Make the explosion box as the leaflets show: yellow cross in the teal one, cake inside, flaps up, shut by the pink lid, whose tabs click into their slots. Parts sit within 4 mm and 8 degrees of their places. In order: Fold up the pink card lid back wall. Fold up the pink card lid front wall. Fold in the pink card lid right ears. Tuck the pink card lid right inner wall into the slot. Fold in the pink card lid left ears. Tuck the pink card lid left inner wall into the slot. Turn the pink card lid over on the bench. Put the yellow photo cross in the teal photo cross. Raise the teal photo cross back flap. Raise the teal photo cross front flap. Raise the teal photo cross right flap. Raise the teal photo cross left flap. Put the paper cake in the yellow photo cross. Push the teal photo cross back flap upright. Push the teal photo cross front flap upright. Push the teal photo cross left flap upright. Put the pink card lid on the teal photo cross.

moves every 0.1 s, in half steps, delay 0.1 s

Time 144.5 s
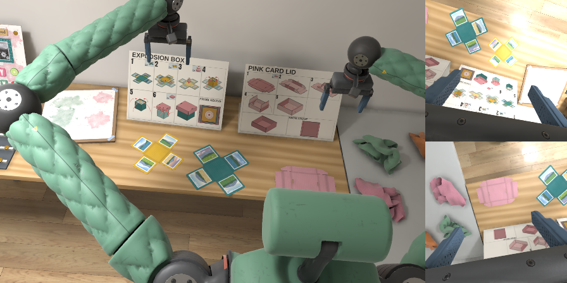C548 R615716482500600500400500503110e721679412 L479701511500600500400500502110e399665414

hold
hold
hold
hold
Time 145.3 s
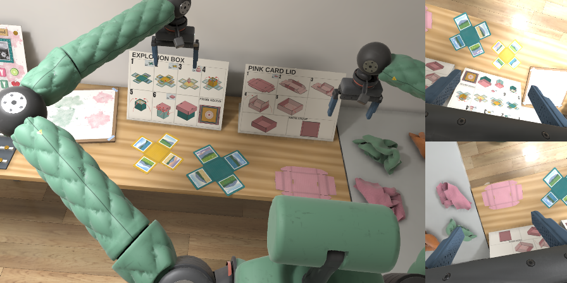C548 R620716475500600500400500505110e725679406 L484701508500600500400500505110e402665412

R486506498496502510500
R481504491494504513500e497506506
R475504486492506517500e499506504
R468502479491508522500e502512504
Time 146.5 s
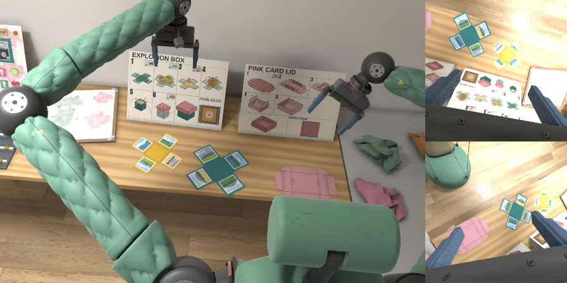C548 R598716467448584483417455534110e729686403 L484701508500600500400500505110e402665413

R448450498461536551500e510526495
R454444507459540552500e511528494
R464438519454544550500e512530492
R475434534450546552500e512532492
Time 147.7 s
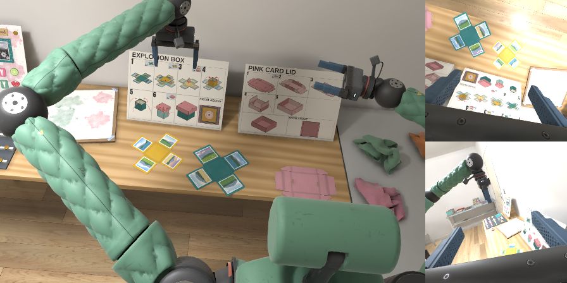C548 R593690495407495535534515593110e739699391 L484701508500600500400500505110e402666413

R589564578424554536500
R594584566421554534500
R595602551421554531500
R594614531421552528500e508520485
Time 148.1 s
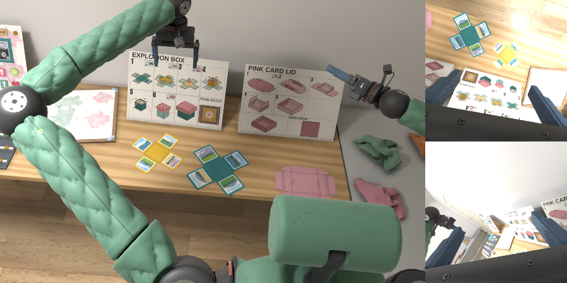C548 R609700510425500566551564558110e742705386 L484701508500600500400500505110e402665413

R588624510421548525500e508522485
R583630492422546521500e506518487
R577626472424544518500e507514490
R569626454426542516500
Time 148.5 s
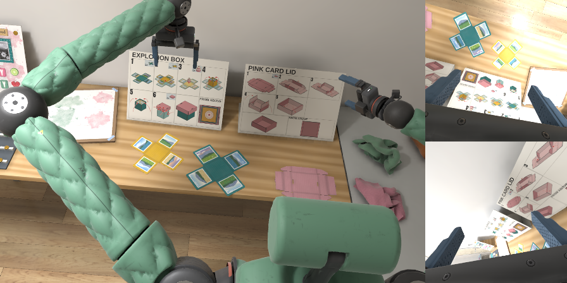C548 R630728515452534581542590487110e745709380 L484701508500600500400500505110e402666413

R559618438428538513500
R550612427431534510500
R541596422437530507500
R537586415438528506500
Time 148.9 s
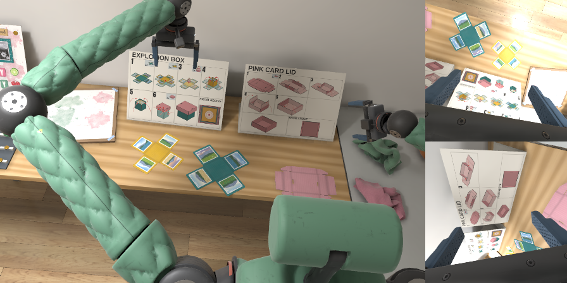C548 R642751506466564569524577441110e747711375 L484701508500600500400500505110e402665413

R530570414442524504500
R524558414445520504500
R520548415451516504500
R516536423458514502500
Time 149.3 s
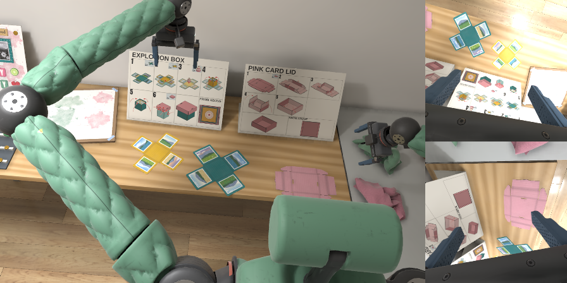C548 R650770486473589538505540409110e749713371 L484701508500600500400500505110e402665413

R513528429462512500500
R508522437466510499500
R506514449472506499500
R504508457479506500500
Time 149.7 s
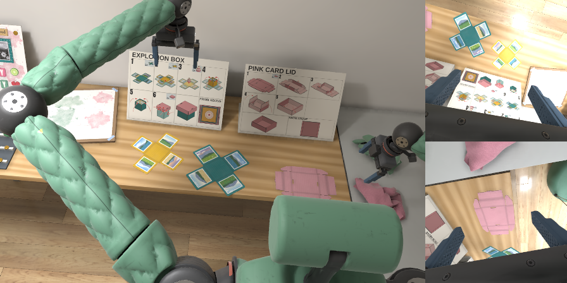C548 R653777471474595514495513401110e750714368 L485701508500600500400500505110e402665413

R503504467484504499500
R503502476489502501500
R501500487
hold
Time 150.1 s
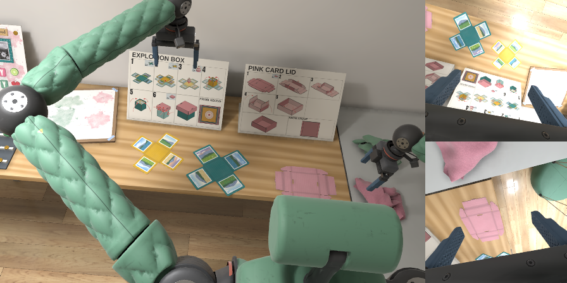C548 R654779464474597503492501400110e750714367 L484701508500600500400500505110e402665413

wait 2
R499496499
hold
R498494496
R498492496
hold
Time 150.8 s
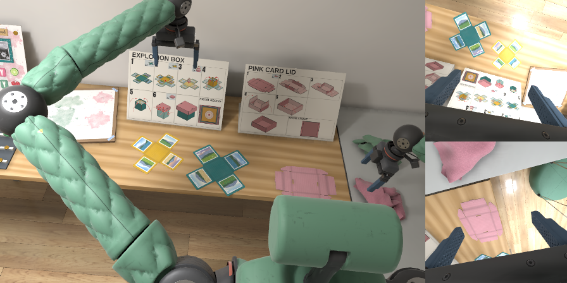C548 R654779464474597502492500400110e750714367 L485701508500600500400500505110e402665413

hold
hold
R496502502499500499460 L531502490500508500500
R492506503499500499460 L566508484500516500500
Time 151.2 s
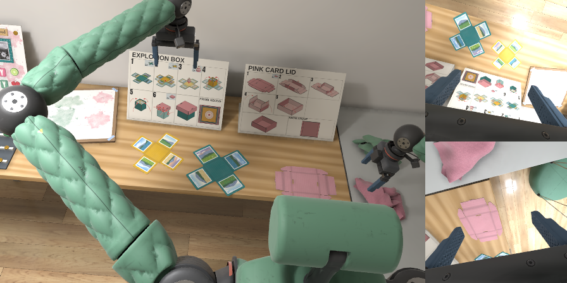C548 R654779464474597502492500400110e750714367 L484701508500600500400500505110e402665413

R492510506500500500460 L604514478500524500500e548490549
R492514509501500501460 L625518473500528500500e561484555
R491516510500500500460 L633516469500530500500e568484559
R488518511500500500475 L634516468500532500500e572488563
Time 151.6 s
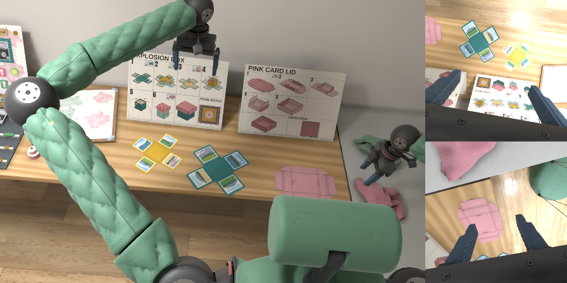C548 R652781465474597502492500400055e749715369 L503704504500600500402500520110e410662420

R484520512 L637518468500532500500e580490567
R482522514 L630518470500532497500e582494564
R480524517 L633518469500532497500e590496565
R481524518 L633518469501532499500e595498565
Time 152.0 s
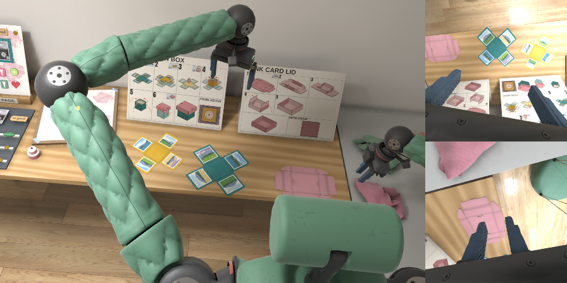C548 R650786468474597502492500400030e748716374 L532708498499600500409499541110e424659431

R482524516 L633524469500532500500e601502564
R482526516 L630532470499534499500e602510563
R482526516 L625546473500536497500e601520562
R481524518 L614564476501538499500e594534561
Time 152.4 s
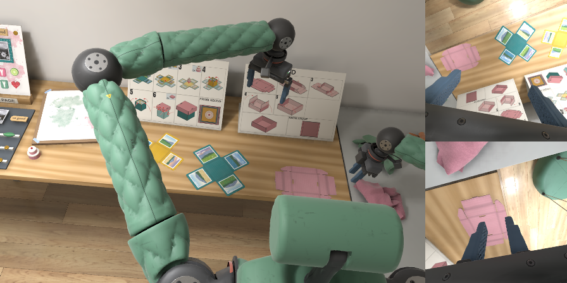C548 R646792472474597502493500400030e745718380 L560714492499600500421500562110e443658442

R480524517 L597586480501540499500e585548558
R480526517 L580604483500540500500e576562556
R481526515 L555620490500538500500e559570548
R481524518 L541630494500538497500e546582544
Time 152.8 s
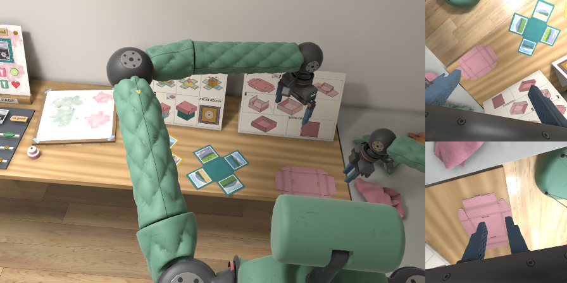C548 R643798476474597502492500400030e743719386 L581731488499600500441500581110e459665452

R482524516 L524630497500534497500e536582538
R481524515 L515634498501534499500e531584534
R484522515 L511634499501534499500e531586531
R484520515 L511634499501532499500e531588528
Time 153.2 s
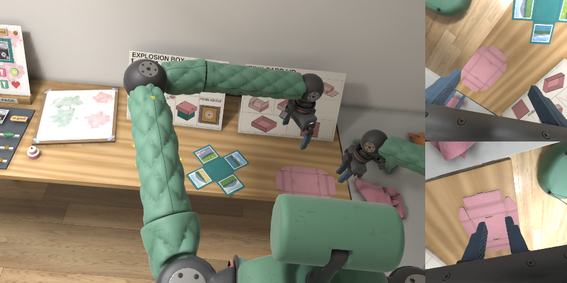C548 R640803480474597502493500400030e740721391 L587756488500600499461500592110e466680460

R485518513 L513634501500532500500e538588526
R488516511 L513636501500532500500e538590524
R490512508 L513634501501532499500e536588519
R490510505 L511630499501532499500e536590517
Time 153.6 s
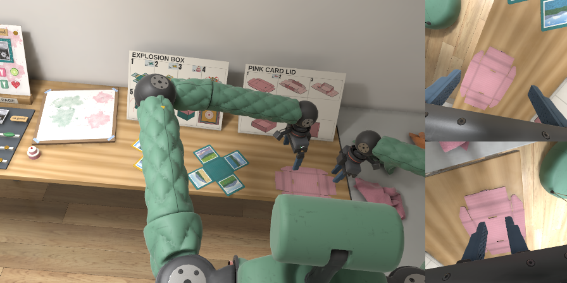C548 R637808484474597502492500400030e738723395 L591788488500600499487501599110e472696464

R492508503 L508604500501526499500e535576512
R493506505 L506574500501518499500
L503540497501510499500
hold
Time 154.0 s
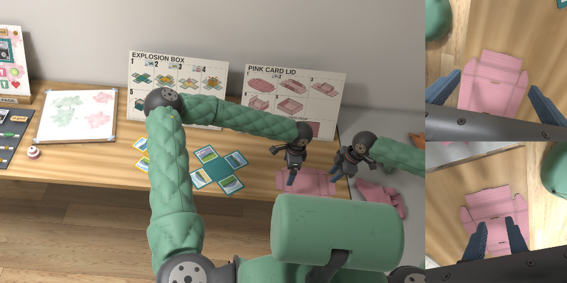C548 R636811485474597502493500400030e736724397 L593811489500600500506500600110e477710466

L497496500501500501500
R497496497
L499496499500500500500
hold
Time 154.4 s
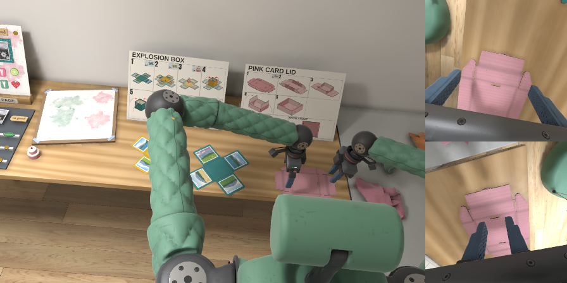C548 R636811485474597502492500400030e736725397 L593813488500600500508500600110e477711467

hold
L497494497
hold
L498494496
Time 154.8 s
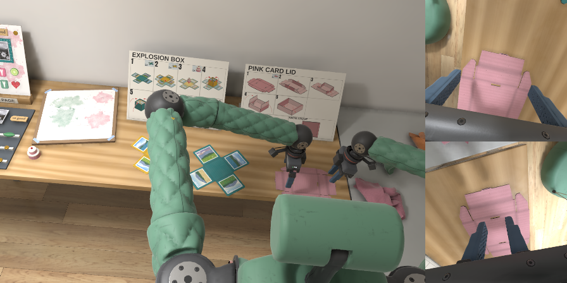C548 R635811485474597502492500400030e736725398 L593812488500600500508500600110e477711466

hold
hold
hold
R478506512502500515500 L482520505500500500494
R456514525503500532500 L468544509
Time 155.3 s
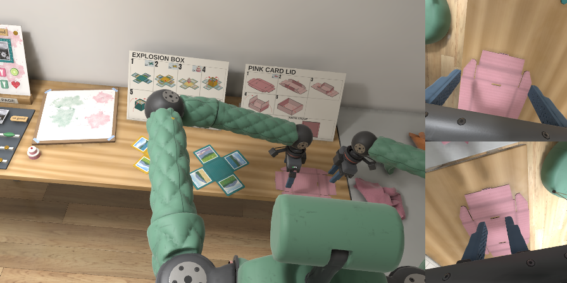C548 R636811485474597502492500400030e736725398 L593812488500600500508500600110e477711467

R442522534504500544500e491534510 L462556512e490540499
R437522537502500548500e481556518 L471550509e496534496
R441520535502500545500 L482544505e503534500
R452516526503500538500 L492536500500500500484e510536501
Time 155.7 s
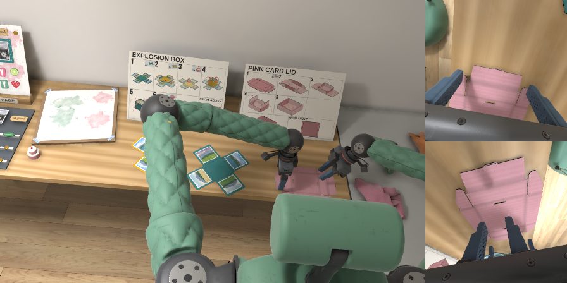C548 R625815492449586504493500400030e734731399 L587822491500600500508500600104e474716466

R472502516504502522500 L499518499e514522502
R489500503
L498506496503500500500
hold
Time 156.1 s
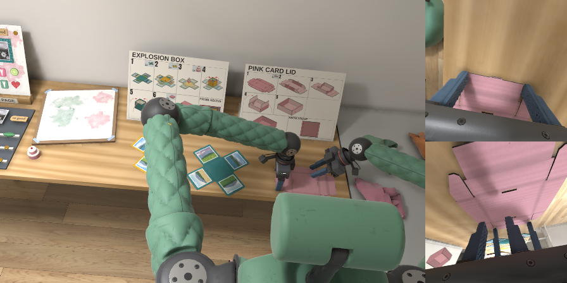C548 R619818496435576505492500400030e733739400 L586826491500600499508501600088e474718466

hold
L497498497503500500516
L497494497
L497496497
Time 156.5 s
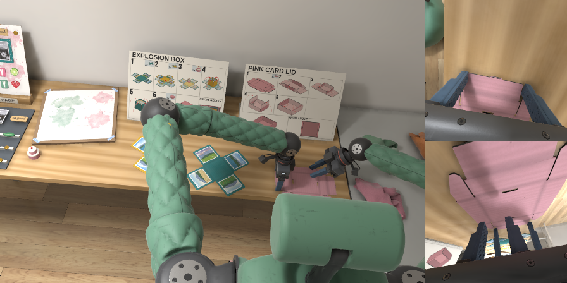C548 R619818496435576505492500400030e733739400 L586826491500600499508501600094e474718466

L498500496
L500502497
L499504499
L499502499500500500484
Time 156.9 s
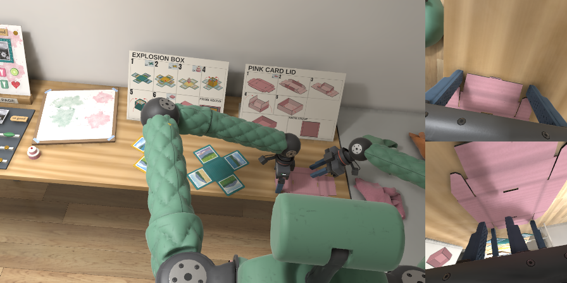C548 R619818496435576505492500400030e733739400 L586827491500600500508500600104e474718466

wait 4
L499502499500500500497
hold
hold
L499500513
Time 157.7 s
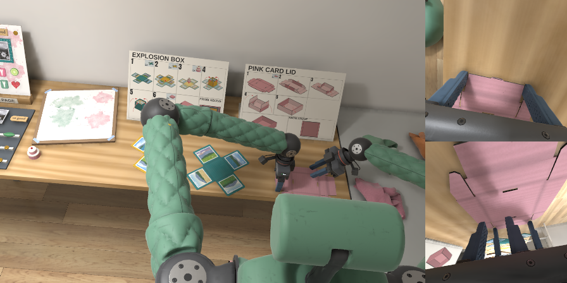C548 R619818496435576505492500400030e733739400 L586827491500600500508500600090e474719466

L500496527
L502496537
L502496534500500500514
L498496520
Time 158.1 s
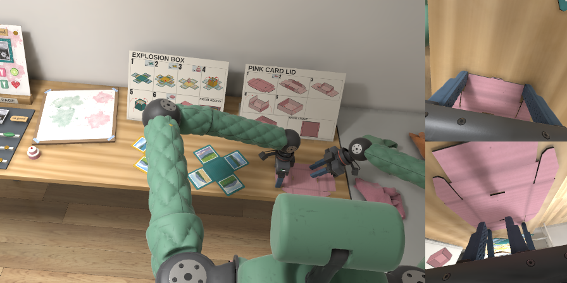C548 R619818496435576505492500400030e733739400 L587827496500600500508500600090e475720466

hold
hold
L501492499501500499506
L507472501e516494503
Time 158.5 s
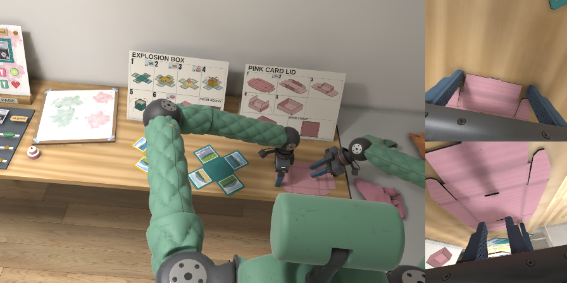C548 R619818496435576505492500400030e733739400 L587827498500600500508500600104e475720466

R499500499 L519452503500500500500e527482506
R499514499 L544460508497500500500e551496509
R499528499 L567488512e574520511
R499536499 L580508516497500500500e591536510
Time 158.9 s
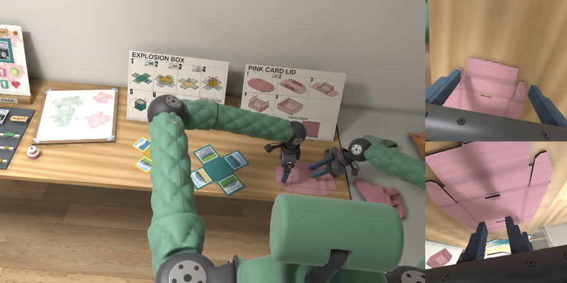C548 R619820496435576505492500400030e733739400 L593820500500600499508501600110e479716467

R499532499 L580510519497500500500e591536507
R499526499500500500500 L574508516e592536505
R497526494 L563506514499500499500e579534502
R497526494 L537498510500500500500
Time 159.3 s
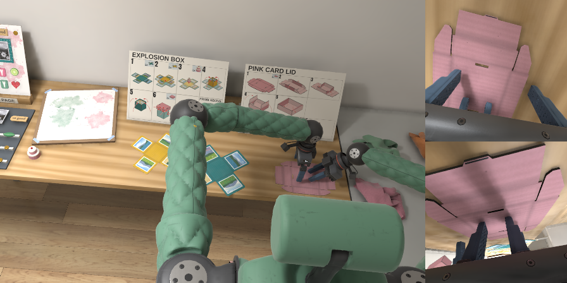C548 R619825496434575505492500400030e732743400 L610823503500600497508503600110e495721468

L511500502
hold
hold
hold
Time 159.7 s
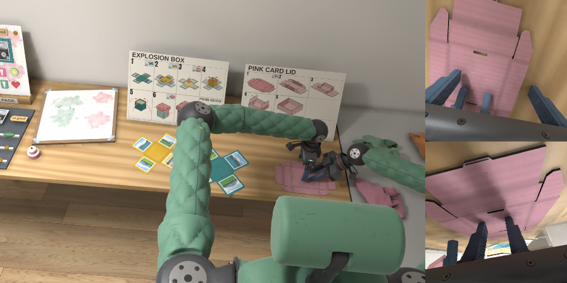C548 R619825496433574505492500400030e731743400 L613823504499600497508503600110e501722468

hold
L500496500
hold
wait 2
L498506496
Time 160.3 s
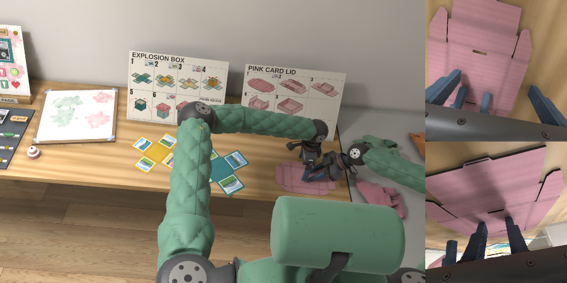C548 R619825496433574505492500400030e731743400 L613823504500600497508503600110e501722468

L498514493
L498518493
L498514496500502500500
L498508496
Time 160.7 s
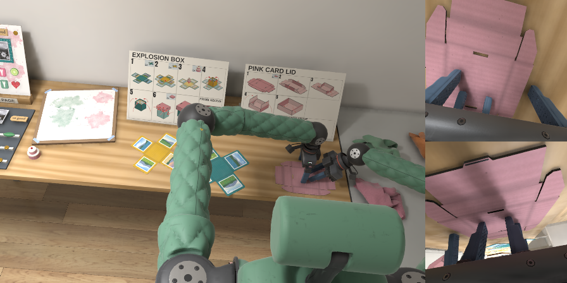C548 R619825496433574505492500400030e731743400 L613826504500600497508503600110e501724468

L498504493
R497526497 L498504490
L498502485
R497526500 L498500479
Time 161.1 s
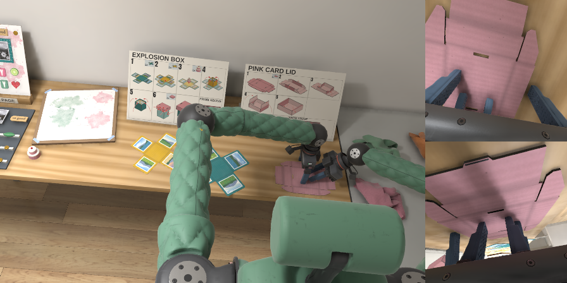C548 R619825496433574505492500400030e731743400 L613826503500600498508502600110e501724468

R497526503 L498500479
L498496485
L498492485
L498490485
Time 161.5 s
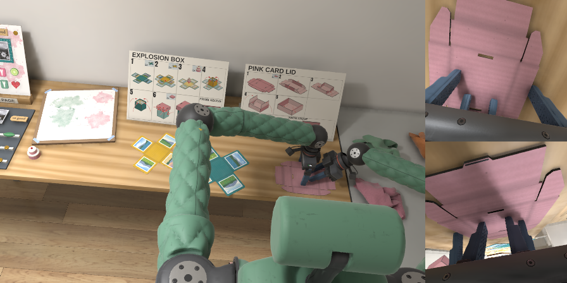C548 R619825496433574504493499400030e731743401 L613826501500600498508502600110e500724468

L498488485
L499488483
L498486482e506502500
R499526501 L499488480e506502500
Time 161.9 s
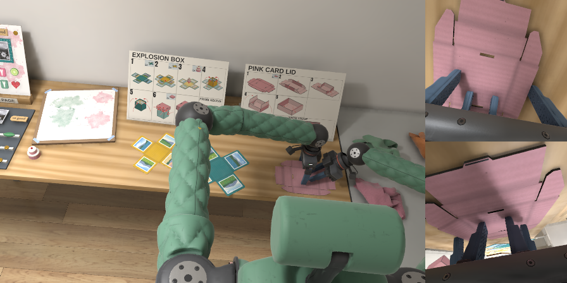C548 R619825496433574504493499400030e731743401 L613824501500600499508501600110e499723468

L498490482e506506500
R499526499 L498496493e511510499
R497526497 L499502507
L501512514
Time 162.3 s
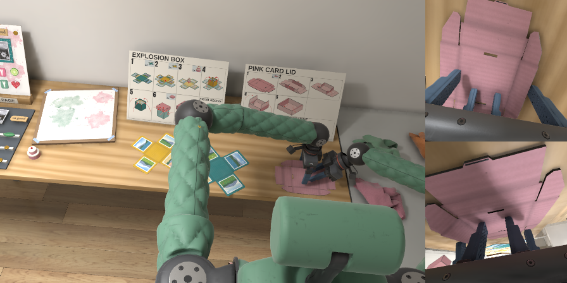C548 R619825496433574505493500400030e731743401 L613822500500600498508502600110e499721468

L499518516
L499518510
L497514503
L498506490
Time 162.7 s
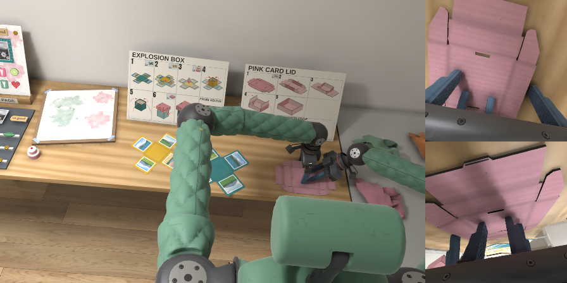C548 R619825496433574505493500400030e731743401 L613825503499600497509503600110e501724468

L498498482
L498494482
L496488486
L496484483
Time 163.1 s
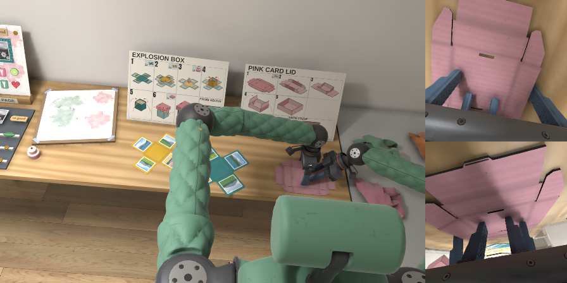C548 R619825496433574505493500400030e731743401 L613825501500600498509502600110e500724468

L496482480
L497484476e503494500
L496484472
L494490468
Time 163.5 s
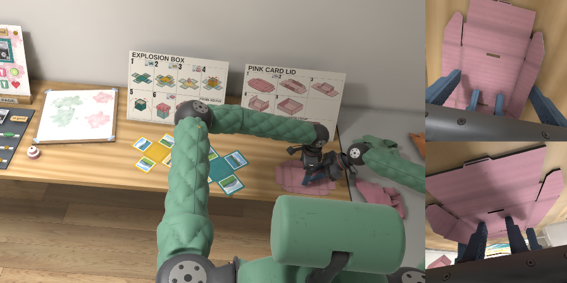C548 R619825496433574505493500400030e731743400 L613822498500600498509502600110e499721468

L494496468
L496500469
R498526496 L497496473
L499480486
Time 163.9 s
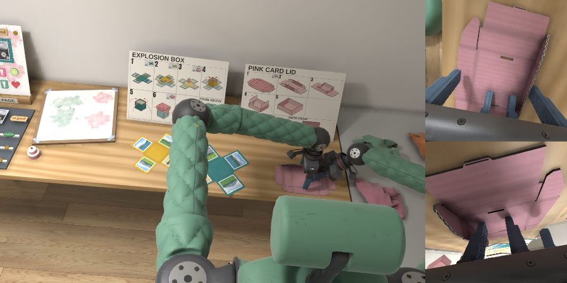C548 R619825496433574505493500400030e731743401 L612821492500600498509503600110e497720468

L500466497500500500500
L498474482507500498500e504484501
L496500466513500498500e500486500
L496526472
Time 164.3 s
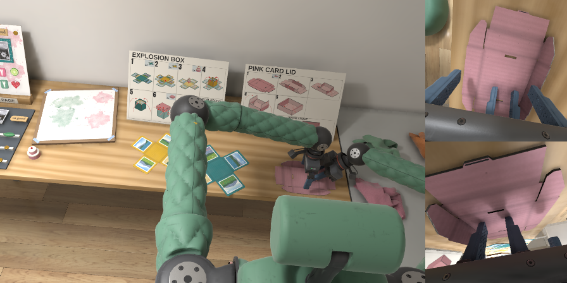C548 R619825496433574505493500400030e731743400 L612817490500600501508499600110e496717468

L498534490
L497526500500500500500
hold
hold
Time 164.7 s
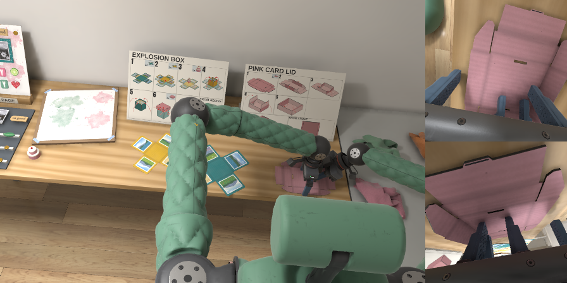C548 R619825496433574505493500400030e731743400 L612823487500600503509497600110e496718468

hold
L501514499
L500528500500498500500
L500524500
R497526494 L500506503
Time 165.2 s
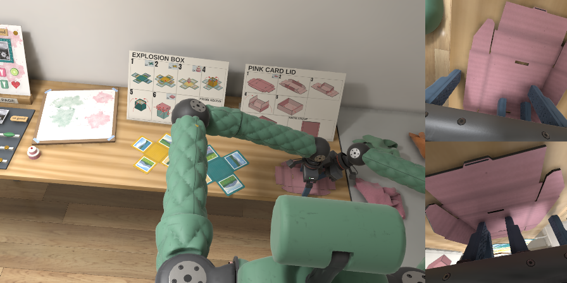C548 R619825496433574505493500400030e731743400 L612825487500600503508497600110e497720468

R497526492 L500502506
R497526489 L499502510
R496526486 L499500516
R496526480 L499500518
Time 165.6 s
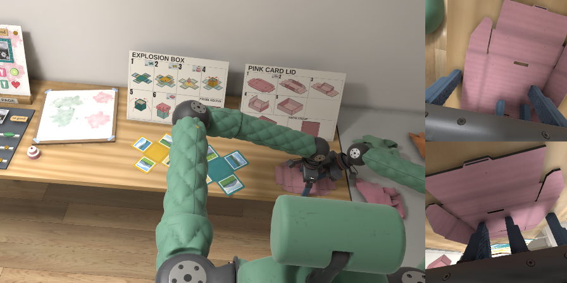C548 R619825496433574505493500400030e731743400 L612826489500600502508498600110e497721468

L499496516
R496526480 L499492516
L499488516e510494501
L499486516
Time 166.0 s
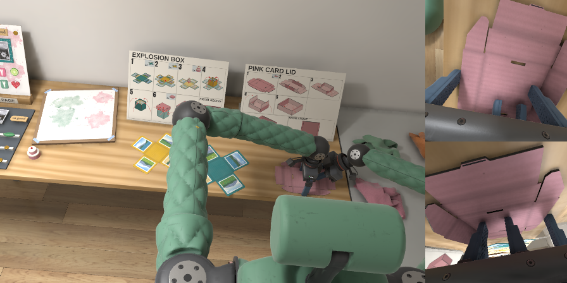C548 R619825496433574507492502400029e732743400 L612826489500600501508499600110e497722468

L499484516
R495526485 L499480516
R494526486 L499482518
L499484516
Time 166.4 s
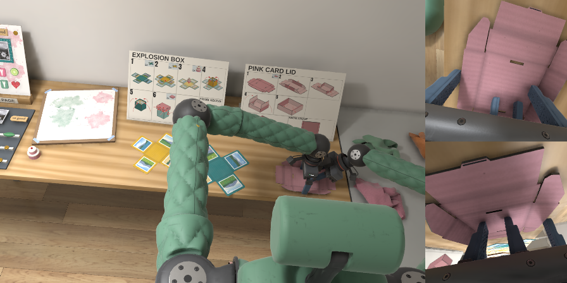C548 R620825496433574507491501400028e732743399 L612825490500600501509499600110e498720468

R494526489 L499490504
R495526490 L497498492
L496508483
L496514480
